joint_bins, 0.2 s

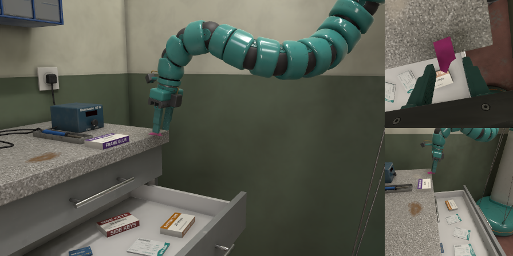R joints 49 10 -31 20 122 34 6, 641 -402 265, 15 -15 -98, -72 -70 0, 40. Torso joints 670. Camera 813 537 449, -27 -94 -19, -96 28 0

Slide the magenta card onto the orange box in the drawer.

130 128 128 127 130 127 129 93 128
